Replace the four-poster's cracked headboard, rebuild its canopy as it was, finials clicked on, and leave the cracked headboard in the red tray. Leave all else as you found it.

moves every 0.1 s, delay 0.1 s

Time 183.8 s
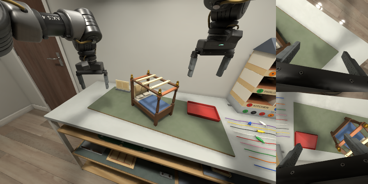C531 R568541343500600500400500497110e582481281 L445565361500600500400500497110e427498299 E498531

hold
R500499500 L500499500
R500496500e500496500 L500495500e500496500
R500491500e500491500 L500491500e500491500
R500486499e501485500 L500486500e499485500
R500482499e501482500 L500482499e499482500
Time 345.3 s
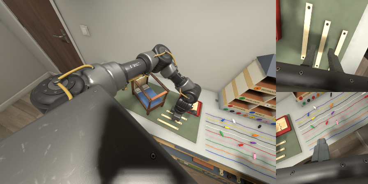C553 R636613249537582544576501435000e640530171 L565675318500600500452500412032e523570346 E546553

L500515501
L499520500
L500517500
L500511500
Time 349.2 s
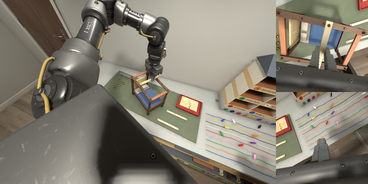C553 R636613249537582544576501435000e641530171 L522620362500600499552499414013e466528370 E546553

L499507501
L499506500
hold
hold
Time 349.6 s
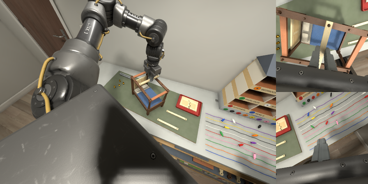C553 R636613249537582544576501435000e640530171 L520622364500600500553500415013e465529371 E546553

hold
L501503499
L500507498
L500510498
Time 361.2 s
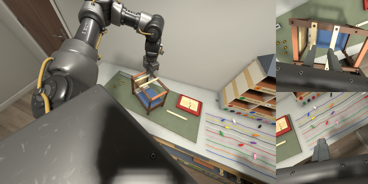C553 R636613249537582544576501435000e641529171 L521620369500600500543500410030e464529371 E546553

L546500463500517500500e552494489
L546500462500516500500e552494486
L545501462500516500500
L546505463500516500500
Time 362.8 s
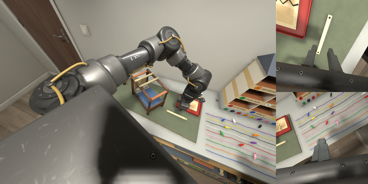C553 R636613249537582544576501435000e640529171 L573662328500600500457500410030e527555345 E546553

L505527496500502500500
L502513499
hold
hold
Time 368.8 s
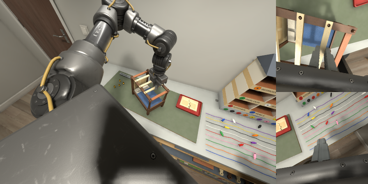C553 R636613249537582544576501435000e640529171 L528627351499600500552500415013e477532370 E546553

hold
hold
hold
hold
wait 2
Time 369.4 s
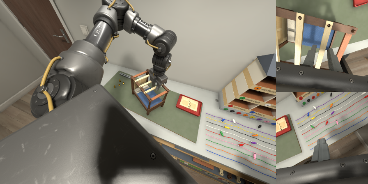C553 R636613249537582544576501435000e640529171 L528628351499600500552500415030e477532370 E546553

L500491500
L498482502500500500505
L488478511
L475482521e467488502
L464490531e455494504
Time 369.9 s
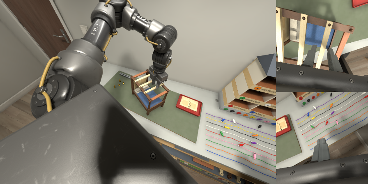C553 R636613249537582544576501435000e640529171 L527623352499600500552501415031e474529370 E546553

L458496537e449501504
L455500541e449505502
L455501541
L456500540
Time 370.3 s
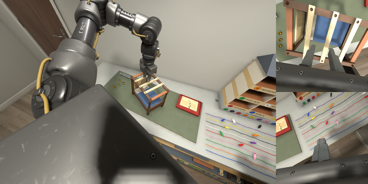C553 R636613249537582544576501435000e640530171 L512620365500600500552500415035e456529371 E546553

L456500539
L455502540
L456507539
L458516538e471512495
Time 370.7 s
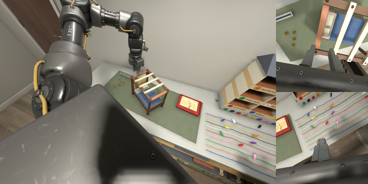C553 R636613249537582544576501435000e640529171 L495620381499600500552500415035e438532370 E546553

L461525535e478513496
L467535530
L472543526
L477549522e494530502
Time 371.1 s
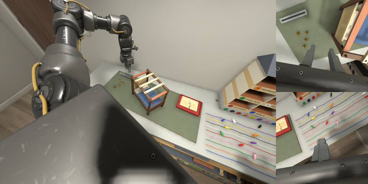C553 R636613249537582544576501435000e640529171 L480629394500600499552500415035e430538368 E546553

L480552519e498533503
L481555517e503533503
L482554516e506531502
L484554514
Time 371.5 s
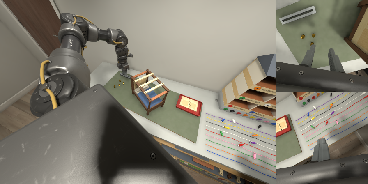C553 R636613249537582544576501435000e640530171 L471649402499600499552500415035e430550369 E546553

L487550513
L491540509
L495527506
L498513502
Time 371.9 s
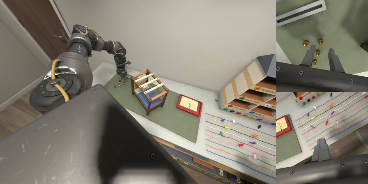C553 R636613249537582544576501435000e640530171 L465668407499600499552500415035e434561370 E546553

hold
L500500499
hold
hold
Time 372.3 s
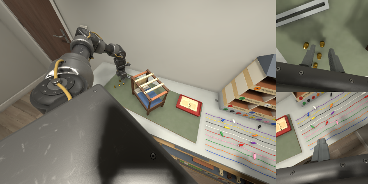C553 R636613249537582544576501435000e640530171 L464672408499600500552500415035e435563370 E546553

L501508500
L501516500500500499500
L501520500
L501517500
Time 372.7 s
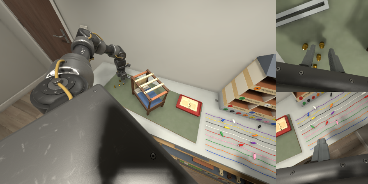C553 R636613249537582544576501435000e640530171 L465675408499600500552500415035e436564371 E546553

L500510500
hold
hold
L500500500501500500465
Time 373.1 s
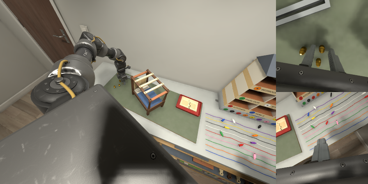C553 R636613249537582544576501435000e640530171 L465679407500600500552500415035e438567370 E546553

hold
hold
hold
hold
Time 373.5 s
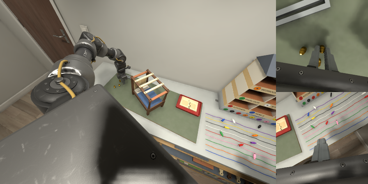C553 R636613249537582544576501435000e640530171 L465679408500600501552501415014e438567370 E546553

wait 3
L500497500
L500493499
L502485497
L504477494
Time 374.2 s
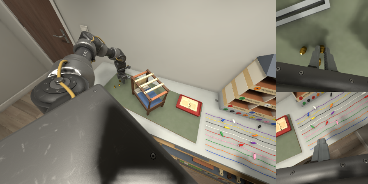C553 R636613249537582544576501435000e640530171 L465678408500600501552501415013e437566370 E546553

L509464490
L513454484
L516448480499500500500
L516447478
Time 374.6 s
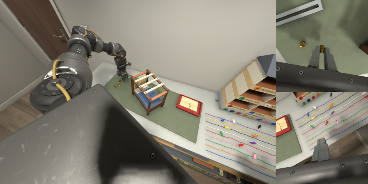C553 R636613249537582544576501435000e640530171 L467668405500600501552501415013e431559370 E546553

L517447478e489475497
L518447477
L519448476
L520450475
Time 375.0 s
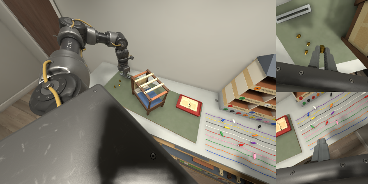C553 R636613249537582544576501435000e640530171 L475645396501600501552500415013e426550368 E546553

L522451473e506475500
L523453472e509467500
L522457472e514467500
L520464474e513468499
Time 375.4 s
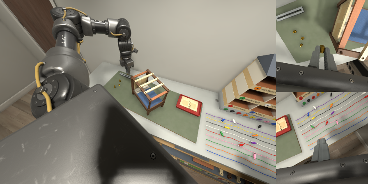C553 R636613249537582544576501435000e640529171 L483626386501600501552500415013e427541368 E546553

L515477480
L510489488
L504501495
L502506498
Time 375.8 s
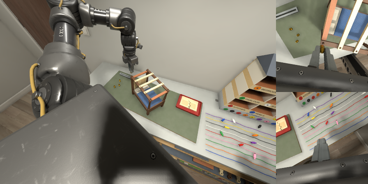C553 R636613249537582544576501435000e640529171 L488616378500600501552500415013e431532368 E546553

L500506500
hold
hold
hold
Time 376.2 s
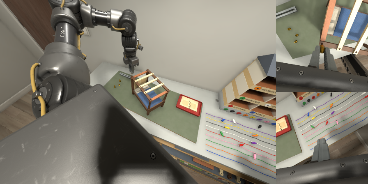C553 R636613249537582544576501435000e640529171 L489618378500600500552500415013e432533368 E546553

L500504499
L500509499
L499513499
L500513499
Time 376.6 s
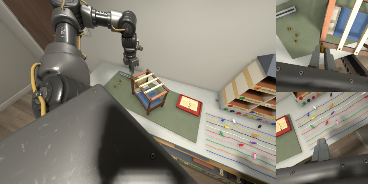C553 R636613249537582544576501435000e640529171 L489619378500600500552500415013e432533368 E546553

L500512500500499500500
L500510500
hold
hold
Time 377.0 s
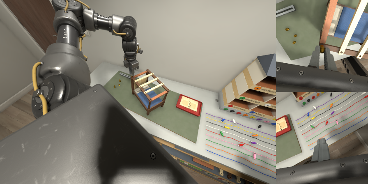C553 R636613249537582544576501435000e640529171 L489624377500600500553500415013e432536369 E546553

hold
hold
L500505500
L500510500
L500515500
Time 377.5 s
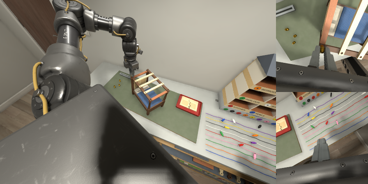C553 R636613249537582544576501435000e640529171 L489625378500600500553500415013e433536369 E546553

L500519500
L500519500
hold
hold
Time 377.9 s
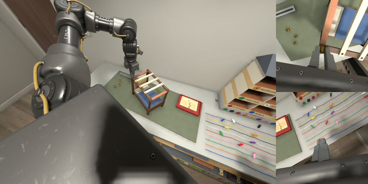C553 R636613250537582544576501435000e641530173 L490625379500600502553502415013e433537371 E546553

L499517500
L499512500
L500506500
L500500499
L500495499
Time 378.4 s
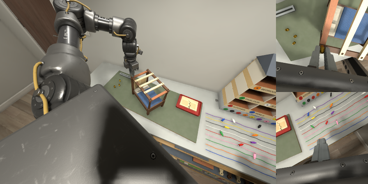C553 R636613249537582544576501435000e640529171 L489625378500600501553501415013e433536369 E546553

L500494499
L500494499
hold
hold
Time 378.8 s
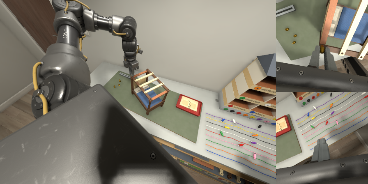C553 R636613249537582544576501435000e640529171 L489624377500600500553500415013e432536369 E546553

hold
hold
hold
hold
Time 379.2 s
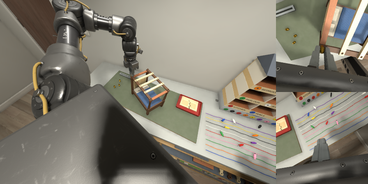C553 R636613249537582544576501435000e640529171 L489624377500600500553500415013e432536369 E546553

hold
hold
hold
L500502500
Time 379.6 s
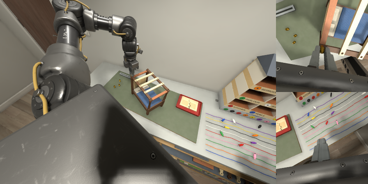C553 R636613249537582544576501435000e640529171 L489624377500600500553500415013e432536369 E546553

L500504500500500500522
hold
hold
hold
